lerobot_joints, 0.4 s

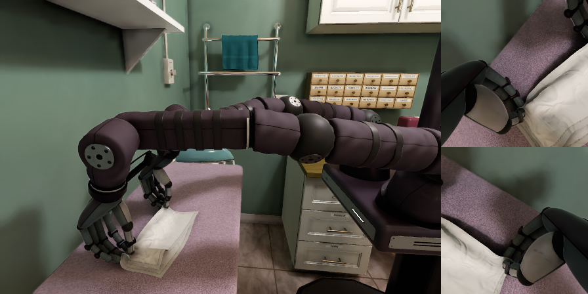R joints -22 83 31 34 -66 65 59, 755 159 908, -23 11 -97, 96 -12 -24, 0, tips 15 29 139, 20 44 139, 5 41 140, -12 42 136, -27 45 121. L joints 13 71 28 22 -36 73 -22, 770 341 906, -34 4 -94, -89 33 33, 0, tips 16 -37 138, 20 -51 141, 4 -51 141, -13 -44 136, -28 -46 121. Torso joints 517. Camera 538 745 1264, 8 -95 -29, -100 -8 1
{"right_j1.pos": -22.4, "right_j2.pos": 82.5, "right_j3.pos": 31.5, "right_j4.pos": 34.2, "right_j5.pos": -66.1, "right_j6.pos": 65.2, "right_j7.pos": 58.8, "right_grip.pos": 0, "right_thumb_x.pos": 14.9, "right_thumb_y.pos": 29.5, "right_thumb_z.pos": 138.7, "right_index_x.pos": 19.6, "right_index_y.pos": 43.7, "right_index_z.pos": 139.5, "right_middle_x.pos": 4.7, "right_middle_y.pos": 41.0, "right_middle_z.pos": 139.9, "right_ring_x.pos": -12.3, "right_ring_y.pos": 42.1, "right_ring_z.pos": 135.8, "right_little_x.pos": -27.2, "right_little_y.pos": 45.1, "right_little_z.pos": 121.0, "left_j1.pos": 12.6, "left_j2.pos": 70.9, "left_j3.pos": 27.7, "left_j4.pos": 22.2, "left_j5.pos": -35.8, "left_j6.pos": 73.4, "left_j7.pos": -21.7, "left_grip.pos": 0, "left_thumb_x.pos": 15.8, "left_thumb_y.pos": -37.0, "left_thumb_z.pos": 138.4, "left_index_x.pos": 20.3, "left_index_y.pos": -51.4, "left_index_z.pos": 141.1, "left_middle_x.pos": 3.8, "left_middle_y.pos": -50.6, "left_middle_z.pos": 140.8, "left_ring_x.pos": -12.9, "left_ring_y.pos": -44.2, "left_ring_z.pos": 135.8, "left_little_x.pos": -27.6, "left_little_y.pos": -46.3, "left_little_z.pos": 120.7, "t1.pos": 516.9}

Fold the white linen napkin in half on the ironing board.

{"right_j1.pos": -22.4, "right_j2.pos": 82.5, "right_j3.pos": 31.5, "right_j4.pos": 34.2, "right_j5.pos": -66.1, "right_j6.pos": 65.2, "right_j7.pos": 58.8, "right_grip.pos": 0, "right_thumb_x.pos": 16.6, "right_thumb_y.pos": 46.3, "right_thumb_z.pos": 133.7, "right_index_x.pos": 19.1, "right_index_y.pos": 35.4, "right_index_z.pos": 135.7, "right_middle_x.pos": 4.9, "right_middle_y.pos": 35.8, "right_middle_z.pos": 137.2, "right_ring_x.pos": -12.3, "right_ring_y.pos": 42.7, "right_ring_z.pos": 135.8, "right_little_x.pos": -27.2, "right_little_y.pos": 45.0, "right_little_z.pos": 121.0, "left_j1.pos": 13.4, "left_j2.pos": 73.2, "left_j3.pos": 37.6, "left_j4.pos": 19.3, "left_j5.pos": -45.4, "left_j6.pos": 76.4, "left_j7.pos": -22.1, "left_grip.pos": 0, "left_thumb_x.pos": 16.9, "left_thumb_y.pos": -53.6, "left_thumb_z.pos": 132.3, "left_index_x.pos": 19.2, "left_index_y.pos": -38.0, "left_index_z.pos": 135.0, "left_middle_x.pos": 4.3, "left_middle_y.pos": -44.6, "left_middle_z.pos": 137.8, "left_ring_x.pos": -12.9, "left_ring_y.pos": -44.2, "left_ring_z.pos": 135.8, "left_little_x.pos": -27.7, "left_little_y.pos": -46.2, "left_little_z.pos": 120.7, "t1.pos": 516.9}
